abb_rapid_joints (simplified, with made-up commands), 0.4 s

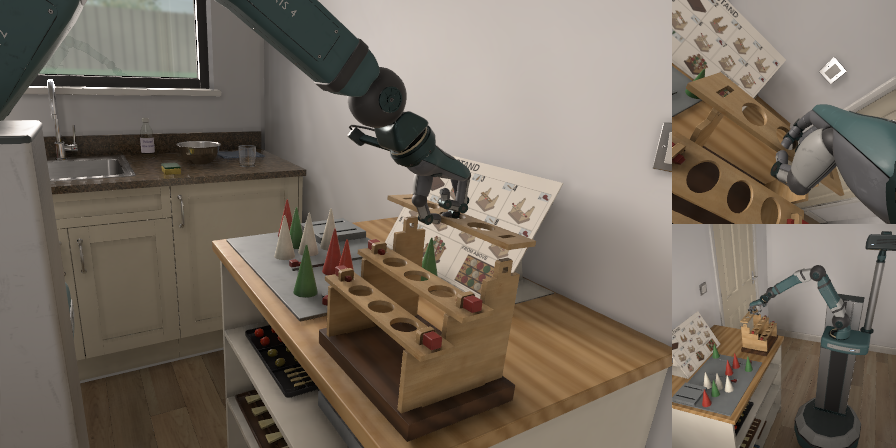R joints 93 25 101 11 0, 46 -625 250, -1 -12 -99, -5 -99 12, 0, tips 18 37 106, 19 53 108, 7 45 63. Torso joints 722. Base. Camera -512 -159 473, 85 -43 -31, -44 -90 4
MoveAbsJ [92.6,24.8,100.6,10.5,0.0], v10, fine, tool0;
g_MoveTo 0.0;
Set_thumb [17.6,36.7,106.0];
Set_index [19.4,53.2,107.7];
Set_middle [6.8,45.1,63.0];
Set_torso [721.6];
Set_base [0.0,0.0,0.0];

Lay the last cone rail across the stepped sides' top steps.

MoveAbsJ [92.8,25.1,104.3,2.5,0.8], v80, fine, tool0;
Set_thumb [19.3,45.8,102.1];
Set_index [21.0,43.4,101.5];
Set_middle [6.8,45.2,63.0];
